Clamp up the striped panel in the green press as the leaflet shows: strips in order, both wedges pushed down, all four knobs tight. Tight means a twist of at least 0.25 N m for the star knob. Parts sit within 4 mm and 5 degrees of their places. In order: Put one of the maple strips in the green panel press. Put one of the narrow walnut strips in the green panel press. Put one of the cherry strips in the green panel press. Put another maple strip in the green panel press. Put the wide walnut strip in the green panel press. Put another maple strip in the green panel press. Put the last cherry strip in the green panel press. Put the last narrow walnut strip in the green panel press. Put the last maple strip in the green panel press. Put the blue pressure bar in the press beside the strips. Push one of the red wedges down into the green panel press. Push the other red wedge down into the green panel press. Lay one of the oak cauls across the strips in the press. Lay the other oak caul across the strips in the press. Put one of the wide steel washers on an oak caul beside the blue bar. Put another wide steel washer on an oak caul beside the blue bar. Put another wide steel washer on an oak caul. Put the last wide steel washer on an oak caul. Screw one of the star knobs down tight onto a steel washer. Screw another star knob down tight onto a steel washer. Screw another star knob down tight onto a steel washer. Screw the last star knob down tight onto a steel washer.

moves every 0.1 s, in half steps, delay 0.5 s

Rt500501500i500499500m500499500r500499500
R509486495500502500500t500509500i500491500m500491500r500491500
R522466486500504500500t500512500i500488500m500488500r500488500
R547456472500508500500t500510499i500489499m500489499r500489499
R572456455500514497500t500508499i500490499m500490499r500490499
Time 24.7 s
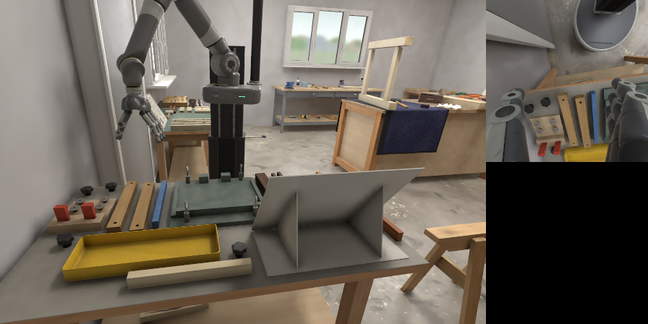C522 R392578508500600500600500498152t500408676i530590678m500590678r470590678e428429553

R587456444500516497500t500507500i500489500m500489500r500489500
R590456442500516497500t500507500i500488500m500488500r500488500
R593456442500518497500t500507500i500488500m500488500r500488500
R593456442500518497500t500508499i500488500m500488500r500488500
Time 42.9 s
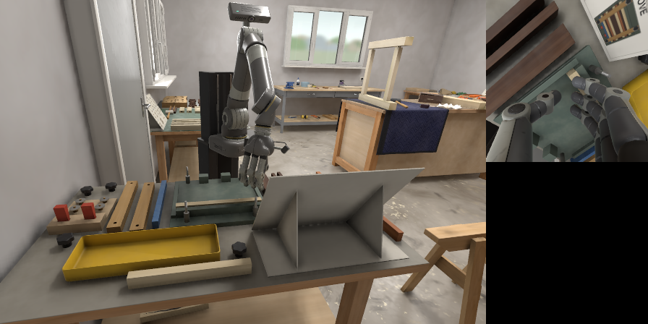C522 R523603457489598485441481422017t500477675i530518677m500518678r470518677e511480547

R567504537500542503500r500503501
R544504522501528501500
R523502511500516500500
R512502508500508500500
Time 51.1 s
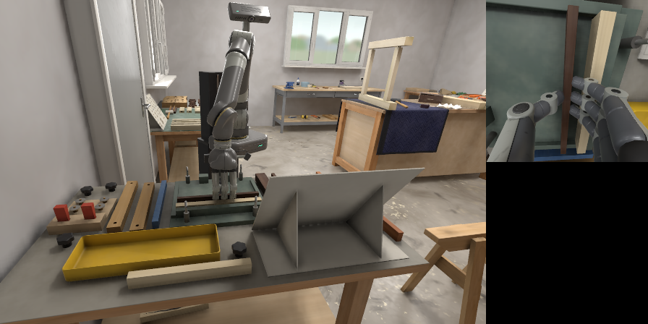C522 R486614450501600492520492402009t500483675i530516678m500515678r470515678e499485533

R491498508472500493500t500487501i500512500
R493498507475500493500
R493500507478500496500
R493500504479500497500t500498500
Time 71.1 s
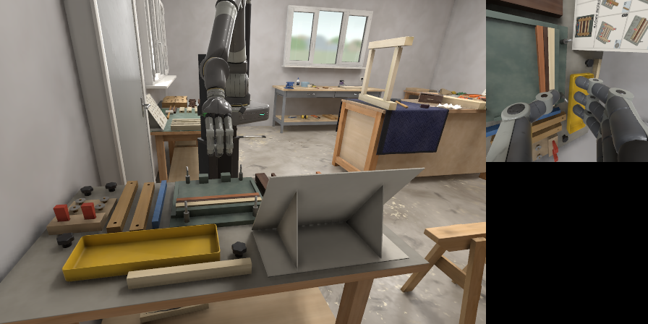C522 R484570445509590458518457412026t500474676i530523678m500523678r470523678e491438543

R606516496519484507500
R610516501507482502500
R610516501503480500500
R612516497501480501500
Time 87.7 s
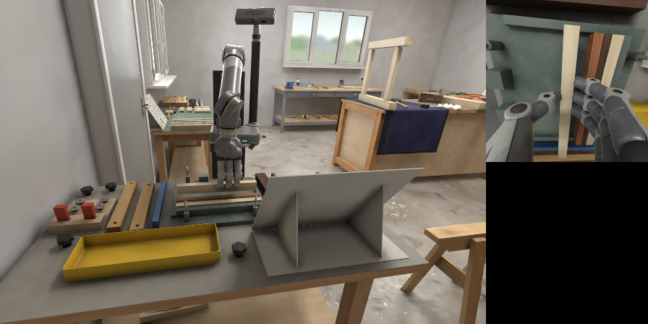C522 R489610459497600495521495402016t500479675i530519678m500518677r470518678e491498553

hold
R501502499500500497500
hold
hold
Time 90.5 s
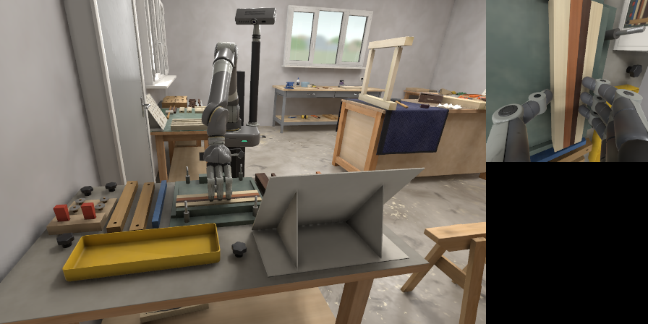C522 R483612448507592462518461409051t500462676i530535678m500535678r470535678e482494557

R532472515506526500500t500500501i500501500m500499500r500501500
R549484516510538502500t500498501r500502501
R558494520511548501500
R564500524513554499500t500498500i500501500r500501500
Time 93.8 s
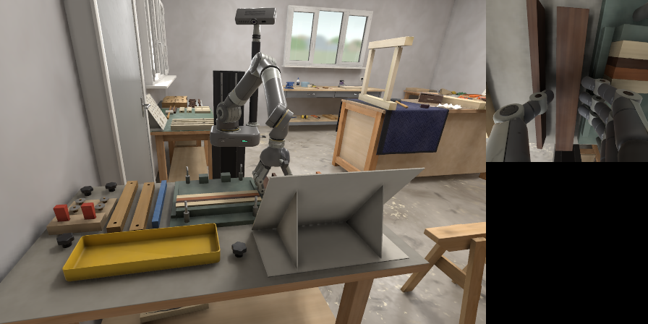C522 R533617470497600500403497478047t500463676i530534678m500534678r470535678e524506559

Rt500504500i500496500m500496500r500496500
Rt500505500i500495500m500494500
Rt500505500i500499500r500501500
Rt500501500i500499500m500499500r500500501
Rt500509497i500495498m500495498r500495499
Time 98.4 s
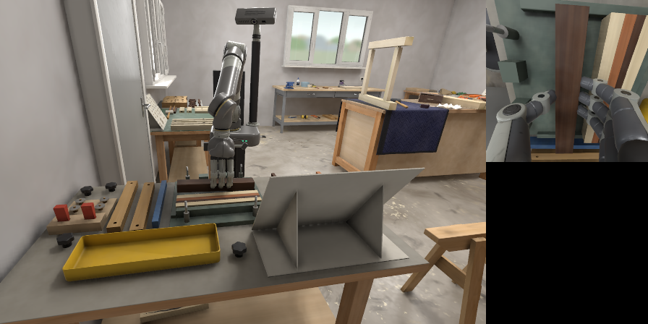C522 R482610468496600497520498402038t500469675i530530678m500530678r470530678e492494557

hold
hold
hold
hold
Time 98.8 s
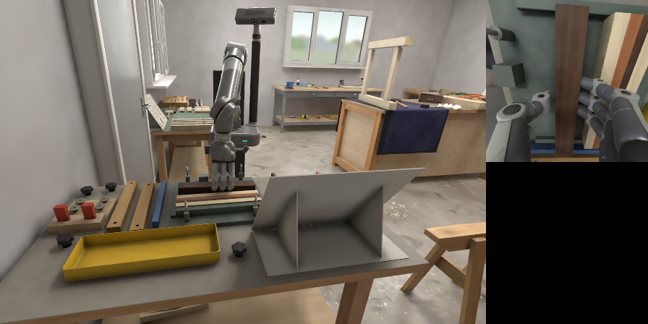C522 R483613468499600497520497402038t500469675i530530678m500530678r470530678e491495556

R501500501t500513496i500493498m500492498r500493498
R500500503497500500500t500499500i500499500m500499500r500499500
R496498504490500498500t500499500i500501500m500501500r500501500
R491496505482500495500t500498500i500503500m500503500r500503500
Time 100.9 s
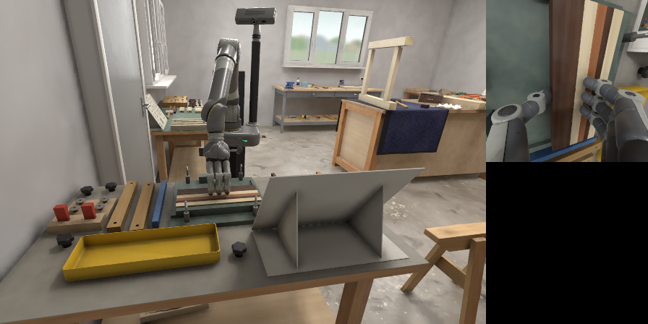C522 R481612458507594467519466408055t500459676i530538678m500537678r470537678e484490562

R500480503t500501500i500488500m500488500r500488500
R501460507i500488500m500488500r500488500
R514448506500494500500t500503500i500501500m500500499r500501500
R532448506503484500500t500514498i500498499m500497499r500497499
R562470509507470502500t500524493i500492497m500492497r500492497
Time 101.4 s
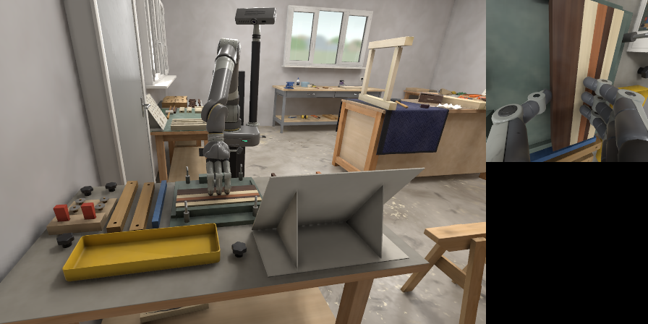C522 R481612458507594467519466408053t500460676i530537678m500536678r470537678e484490562

R587492514508458503500t500505500i500496500m500496500r500495500
R604506515510452505500t500501502i500498501m500498501r500498501
R610506515510450505500t500500502i500501501m500500501r500501501e525512483
R611506516510448505500t500513496i500494498m500493498r500494498e529514482
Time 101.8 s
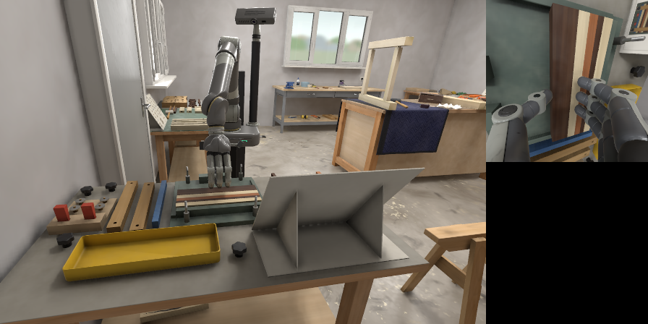C522 R484602460508594467524466409041t500464676i530530678m500528678r470530678e485487567

R609506518508448506500t500502500i500499500m500499500r500499500
R611506516507448505500t500507498i500495499m500496499r500495499
R611506516505448506500t500494502i500502501m500504501r500502501
R611504516505450509500t500495502m500503501
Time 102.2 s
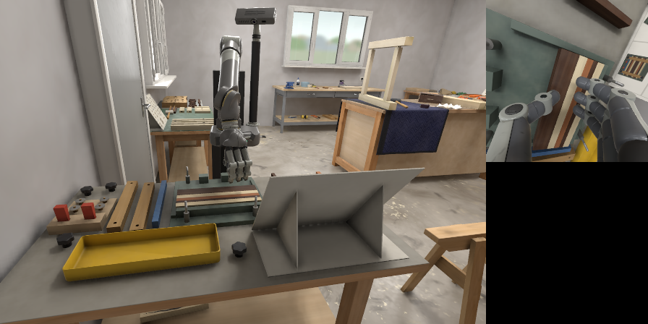C522 R506601463515596478556474422027t500473675i530525678m500523678r470524678e489488565

R612504518505450509500i500502501r500503501
R612506518504448507500i500501501
R612506518502448509500
R612506518501450510500
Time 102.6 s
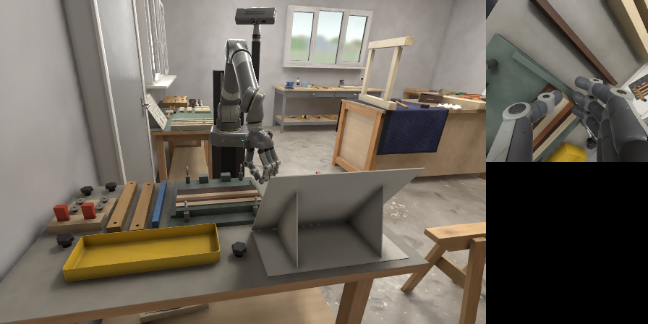C522 R531603468516598490584481450017t500480674i530521677m500520677r470520677e495492561

R609506518500452508500
R584504513500462506500
R555502510498474504500
R531502505500484503500
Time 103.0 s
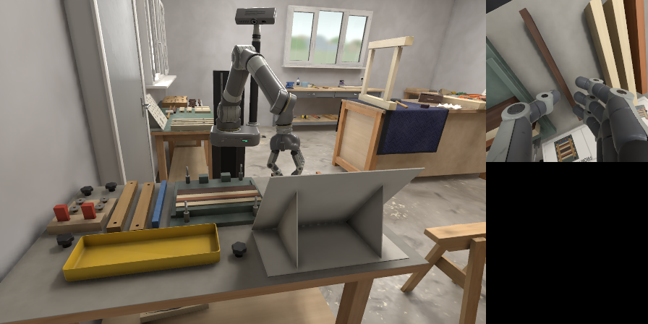C522 R556604472511599499598489487025t500475676i530524678m500523678r470523678e506500555

R518500502500492500500
R508500500500496500500
R503498500
hold
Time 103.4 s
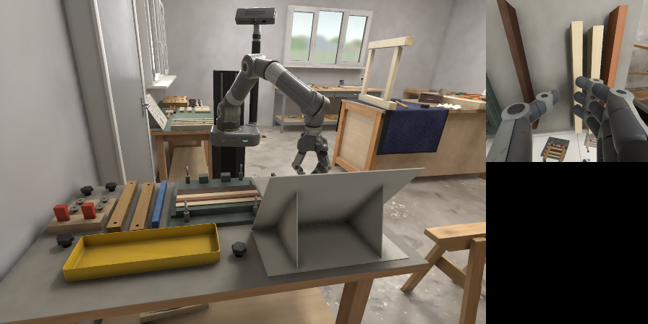C522 R574605475506600501599494514025t500475676i530524678m500523678r470523678e516507552

hold
hold
hold
R501522501
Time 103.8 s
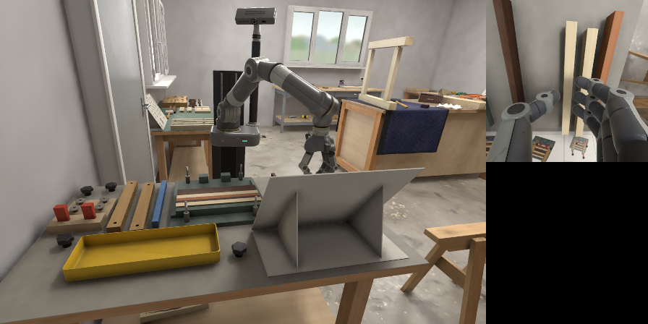C522 R578605476505600501598495521025t500475676i530524678m500523678r470523678e518509551

R501542501
R500548500
R500540500499500499500
R500526500
R497516500
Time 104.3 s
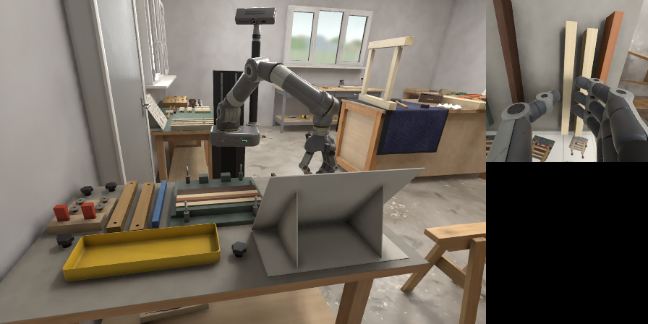C522 R578607476505600501598495521025t500475676i530524678m500523678r470523678e518509551

R497512500
R497512500
hold
hold
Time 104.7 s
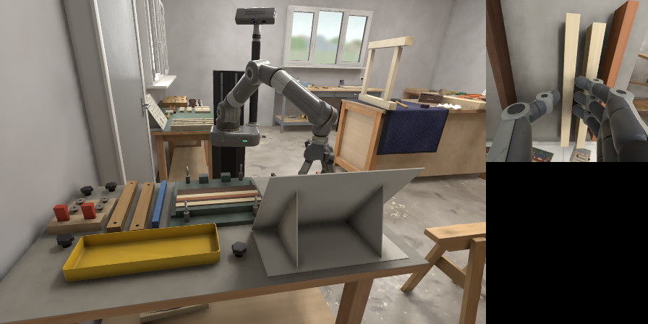C522 R578615476505600501598495521025t500475676i530524678m500523678r470523678e519512549

hold
Ri500501500
hold
hold
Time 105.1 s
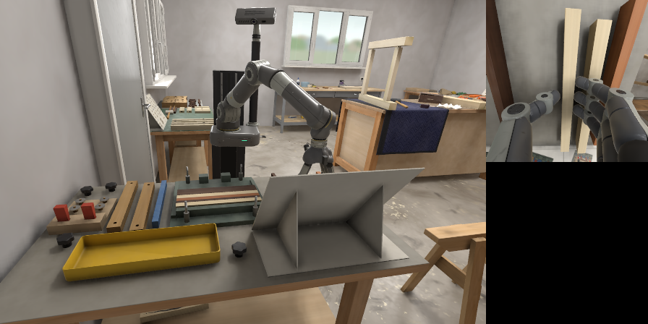C522 R578617476505600501598494521025t500475676i530523678m500523678r470523678e518512548

Rt500504500i500496500m500496500
hold
Rt500504500i500496500m500496500
Rt500499500i500501500m500501500
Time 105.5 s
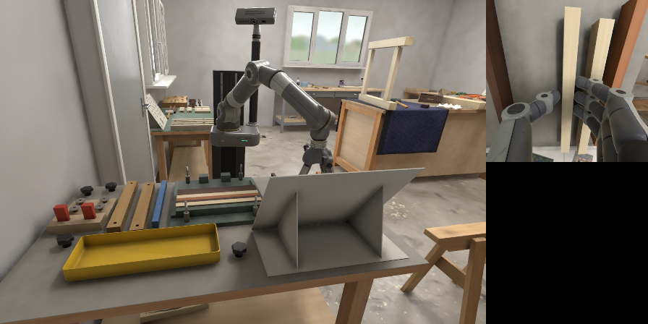C522 R578617476506600501598494521025t500475676i530523678m500523678r470523678e518512548

Rt500509496i500495498m500495498r500496499
Rt500519492i500490496m500490496r500491497
Rt500525489i500487495m500486495r500488496
hold
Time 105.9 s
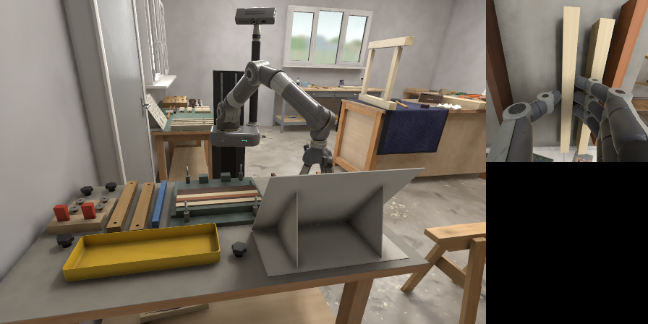C522 R578618476506600501598494521020t500478676i530520678m500521678r470522678e518512548

Ri500487496r500488497
hold
Rm500486495r500488496
hold
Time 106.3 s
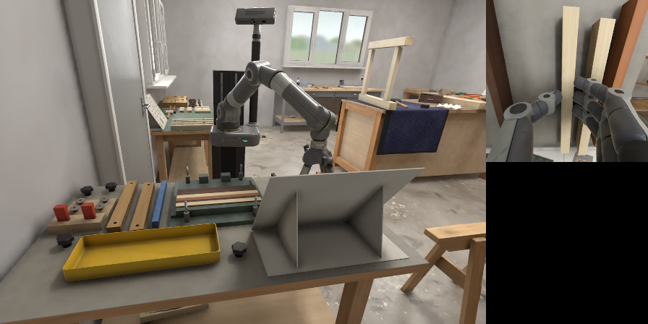C522 R578618476505600501598495521016t500480675i530519677m500520677r470521677e519512548

hold
R500482500
R500452500
R492430500500504500500
R479422500500510500500
R451442499500524500500
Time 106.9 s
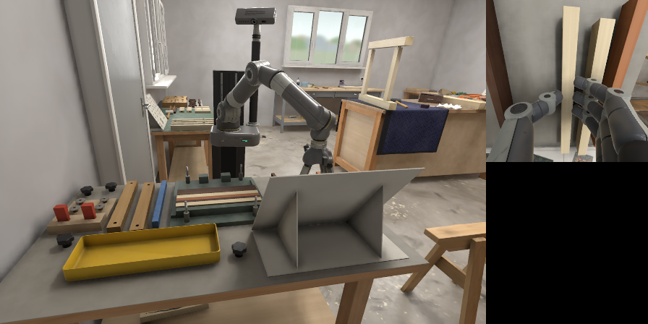C522 R578618476505600501598495521016t500480675i530519678m500520677r470520677e519512548

R419472500500538500500
R395490500500548500500
R385494500501554501500e461458532
R384494502503556500500e464464532
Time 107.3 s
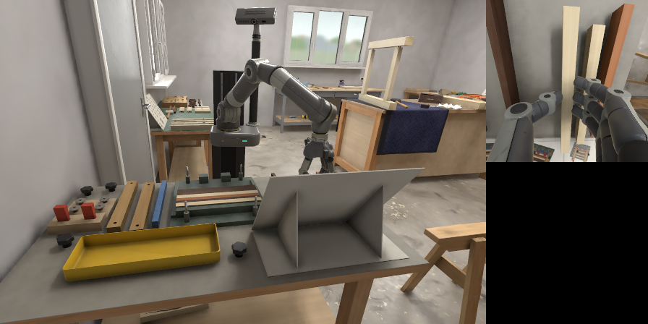C522 R577607476505600501598495518016t500480675i530519678m500520677r470520677e516507552

R382494500500556500500
R378494499500556500500
R381494502501556501500
R382494500501556501500
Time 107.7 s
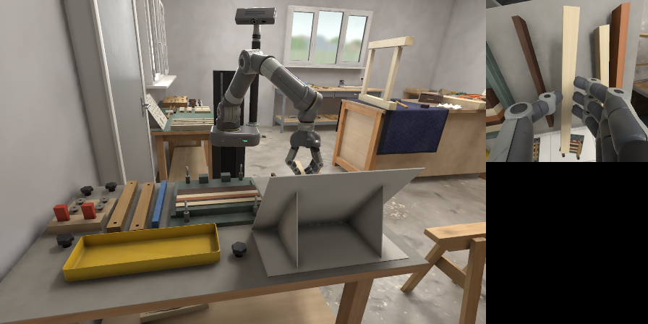C522 R554601475505600499598495481016t500480675i530519678m500520677r470520677e507497558

R382494500501554501500
R381494499500554500500
R381494499500556500500
R388494501501554501500
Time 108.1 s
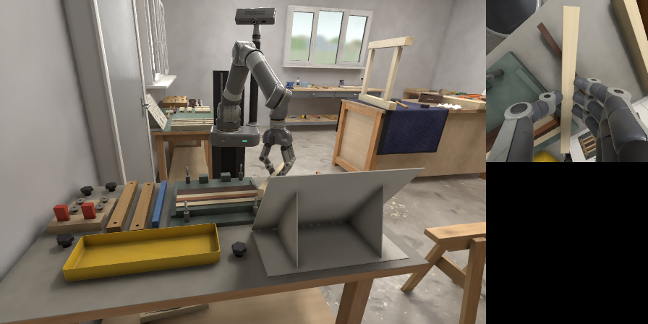C522 R531600475505600497584494446016t500480675i530519678m500520677r470520677e499491564

R394496501500550503500
R421506501500538503500
R455520500501522501500
R477526499501510501500
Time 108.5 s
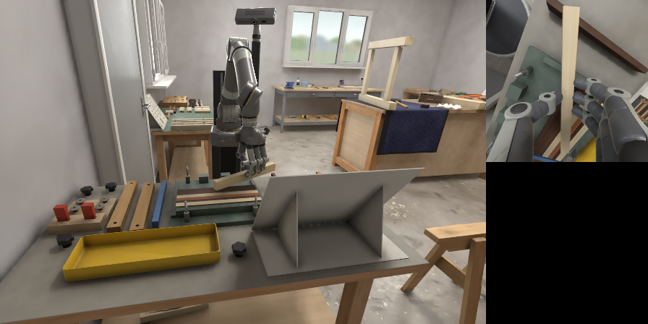C522 R504599475504600495553494415016t500480675i530519678m500520677r470520677e492487567

R489518499500504500500
R496506501
R499500501499500501500
hold
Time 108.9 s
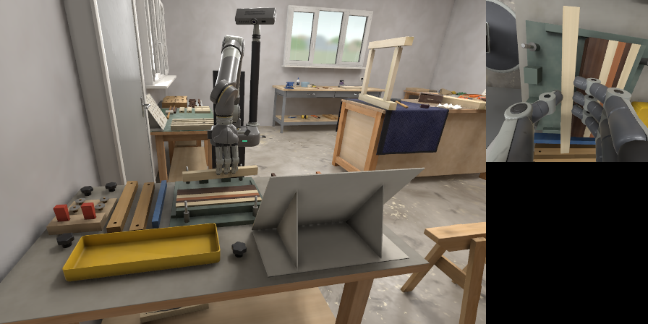C522 R484600475501600495522495403016t500480675i530519678m500520677r470520677e488488567

hold
R500520500500500506500
R497538500500500508500
R500536500498500507500
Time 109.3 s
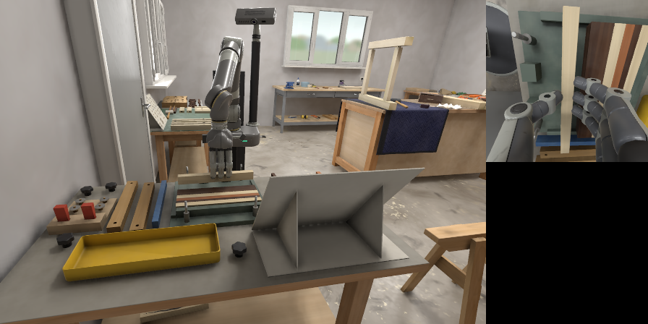C522 R481603475501600495518495402016t500480675i530519678m500520677r470520677e488488566

R500524500498500504500
R504514502
R507510502
R504510502500500494500
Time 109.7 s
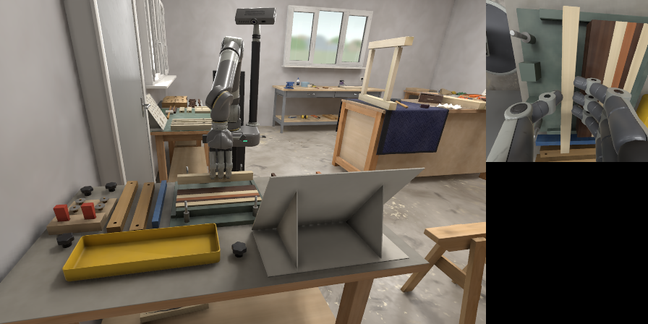C522 R481608475498600495519495402016t500480675i530519678m500520677r470520677e490489564

R499512501502500490500
R497508500t500522490i500486495r500488495
R499502499
R500502500
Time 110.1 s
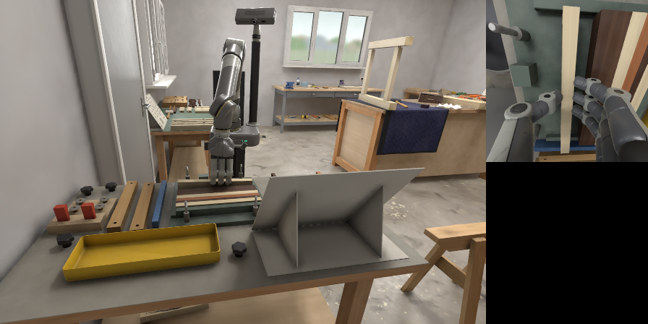C522 R482612475496600494519495402016t500480675i530519678m500520677r470520677e491490563

hold
Rt500516494i500490497m500490497r500491497
R499502501t500506498i500496499m500496499r500497499
R498502504497500500500t500499500i500501500m500501500r500501500
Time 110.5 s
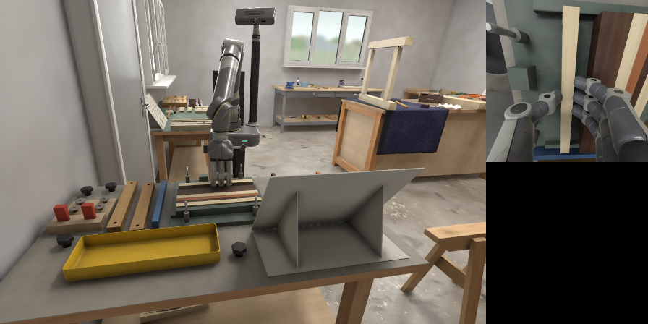C522 R481613475500600495518495402016t500480675i530519677m500520677r470520677e489491561

R494502505490500498500t500498500i500502500m500502500r500502500
R490500506483500496500t500497500i500503500m500503500r500503500
R488498508478500496500t500496500i500504500m500504500r500504500
R488496508473498494500t500487500i500512500m500512500r500512500
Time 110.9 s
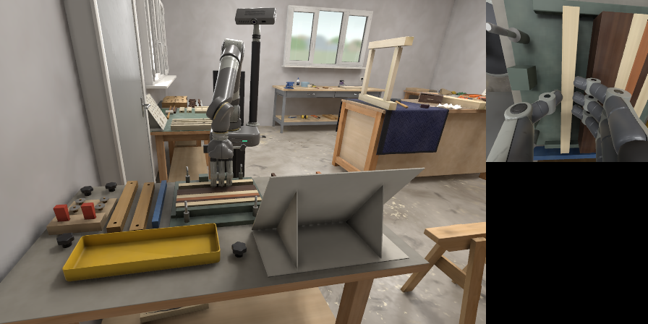C522 R481613475500600495518495402017t500479675i530519678m500520677r470521677e489491561

R488496508473498494500t500487500i500512500m500512500r500512500
R485496508473500494500t500489500r500508500
R490498504478500496500
R495498494485500498500i500502500
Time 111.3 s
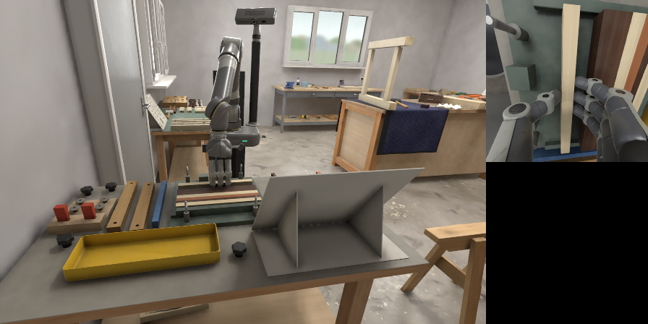C522 R480613476503599483518483403024t500477675i530523678m500524678r470524677e486487567

R501498477493500498500
R505500463
R508500458
R508500461
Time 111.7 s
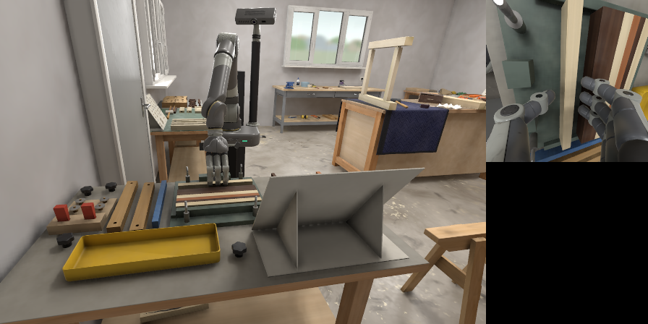C522 R477613477507593465518464408048t500464675i530535678m500535678r470535677e481483575

R506500468t500500501
R504500475r500500501
R504500486
R502500496
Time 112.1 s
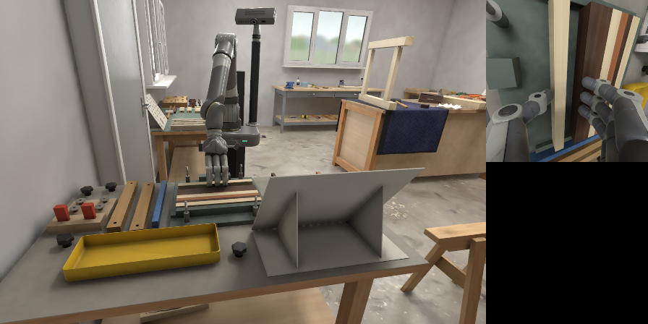C522 R478612469508592462518462409050t500462675i530535678m500535678r470535677e481485571

hold
hold
hold
R498480504i500492500m500492500r500491499
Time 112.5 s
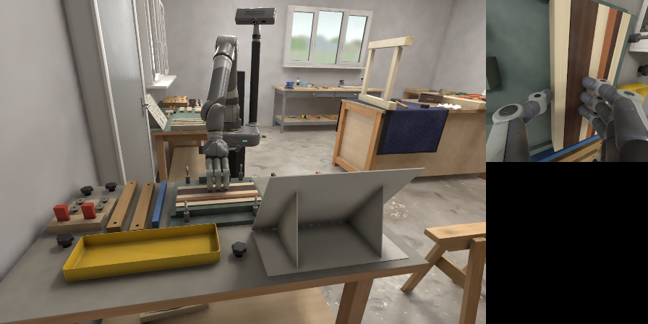C522 R479612464507592462518462409051t500461676i530535678m500535678r470535678e482487567

R501460507500498500500i500488500m500489500r500487499
R514448506501494501500i500488500m500489500r500488500
R532448506503488500500t500506499i500501500m500501500r500501500
R562468509507478502500t500516497i500498499m500498499r500498499
R586490512511468503500t500507500i500497500m500496500r500498500
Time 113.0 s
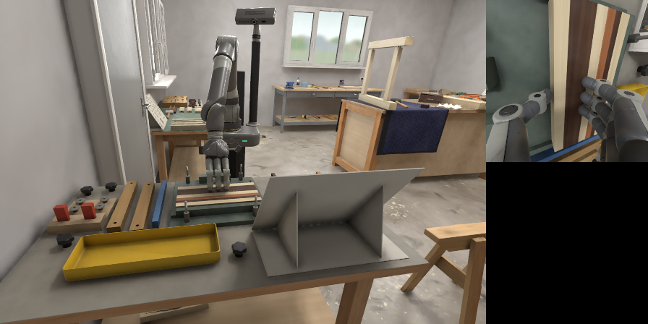C522 R479609465508592462518461410047t500462676i530532678m500532678r470531678e482486569

R603504513511462503500t500505500m500496500e526506487
R610504515510460505500t500503501m500497501
R609504518511460506500t500504500r500499500
R608504516511460506500t500502500m500501500
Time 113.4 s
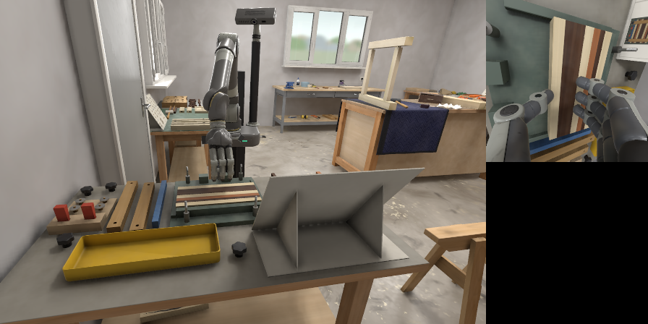C522 R487601467511593465527463411036t500467675i530526678m500527678r470525678e483483574

R610504515509460508500t500509497i500494498m500495498r500494498
R611502516509460508500t500502500i500499500m500499500r500499500
R612504518509458508500t500505499i500498500m500497500r500498500
R610504515508458509500t500498502i500503501m500501501r500502501
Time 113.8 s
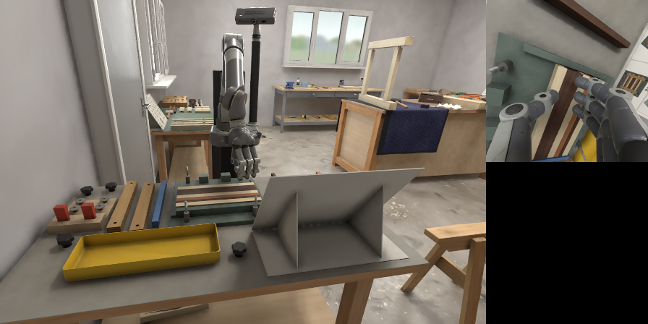C522 R511601471515596477554472421026t500474676i530522678m500522678r470522678e490485571

R610504515506460510500t500498501
R612504518505460509500
R611504516504460510500m500501500
R611504516504460510500
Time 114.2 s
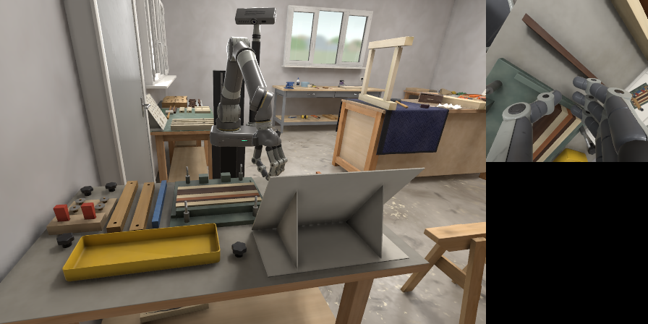C522 R539603475514599491581483444018t500479675i530520678m500520678r470520677e497489565

R612504518502460511500r500501500
R612504518502460511500
R611504519501460513500
R607506518499462511500
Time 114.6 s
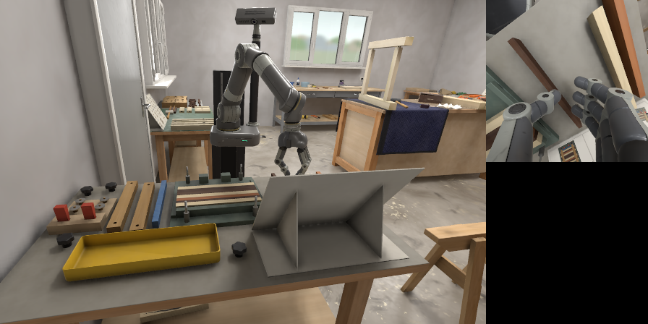C522 R564603479507600498596493472021t500476676i530522678m500521678r470521678e509497560

R584504513498470507500
R555502510498480504500
R529500506500488503500
R517500501499494501500
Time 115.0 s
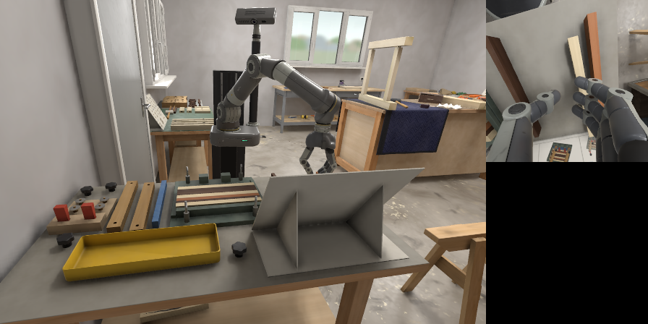C522 R588604484498600500600502503022t500476676i530522678m500521678r470522678e524509555

R510500502500496500500
R504498502
hold
hold
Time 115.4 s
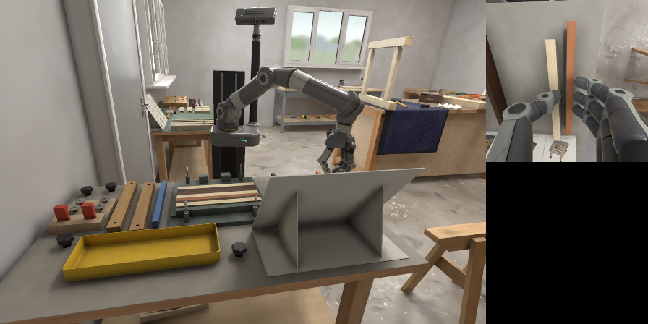C522 R600605485494600499598506517022t500476676i530522678m500521678r470522678e534518554

hold
hold
R499522499
R499542499
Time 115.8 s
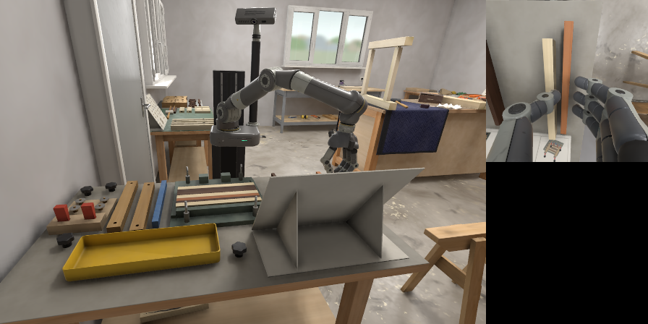C522 R601605486494600499598506518022t500476676i530522678m500521678r470522678e535519554

R500548500
R499540501
R499526501497500500500
R500516500
R500512500500500500500
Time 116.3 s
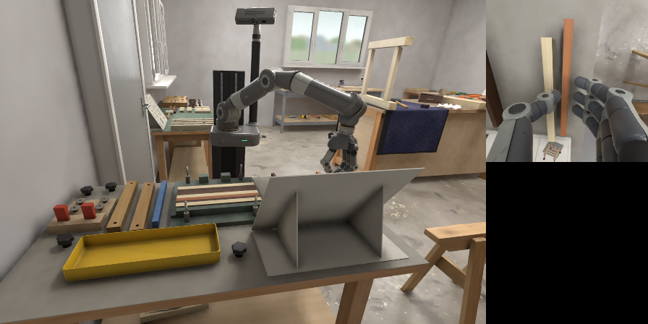C522 R600609485494600499598506518022t500476676i530522678m500521678r470522678e536521553

R500512500
R500508500
hold
hold
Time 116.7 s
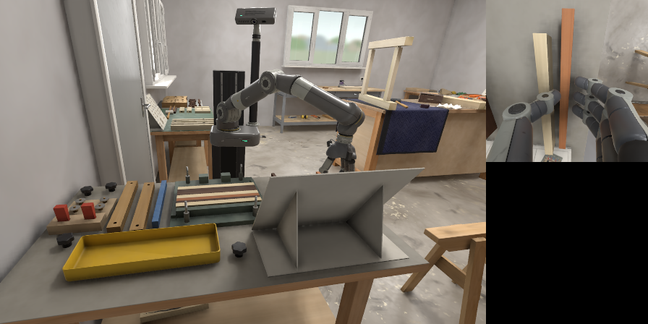C522 R600616486493600498598507518022t500476676i530522678m500521678r470522678e536522553

Rt500504500i500495500m500495500r500495500
hold
Rt500504500i500495500m500495500r500495500
Rt500500501i500500499m500499500r500501500
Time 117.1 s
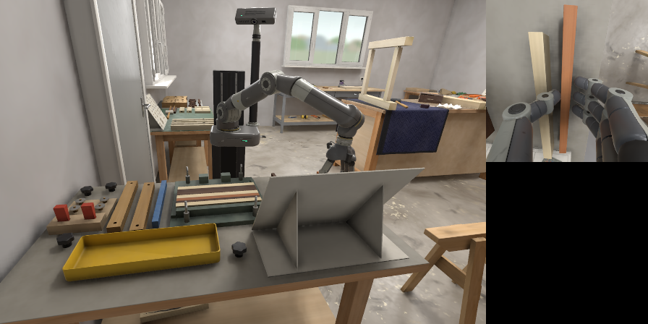C522 R601618486493600499598507518022t500476676i530522678m500521678r470522678e536523552

Rt500509496i500496498m500496498r500496498
Rt500519491i500491496m500491496r500491496
Rt500525488i500487496m500487495r500487495
hold
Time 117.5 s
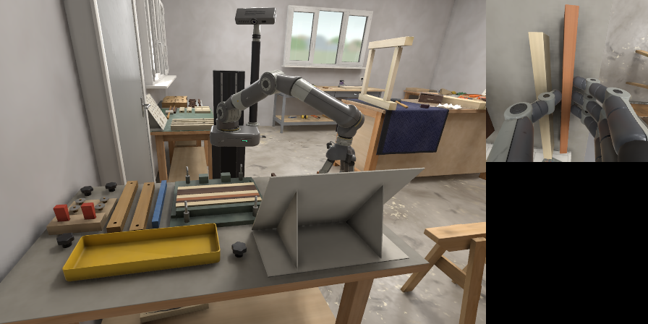C522 R600618486493600499598507518016t500478676i530518678m500517678r470517678e536523552

Ri500488496m500487495
hold
hold
R500470500
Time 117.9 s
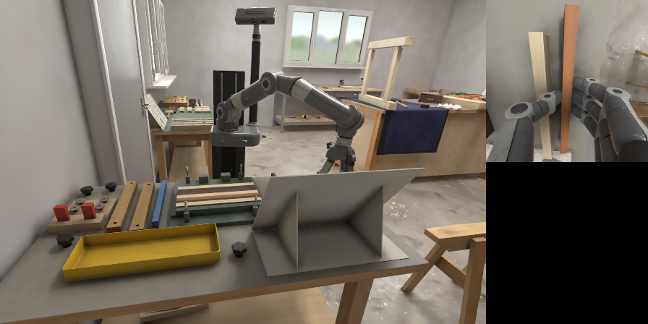C522 R601618486493600499598507518012t500481675i530517677m500517678r470517677e536523552

R497440500
R487424501499504499500
R470430500500510500500
R441454497501522499500
R412480495500534497500
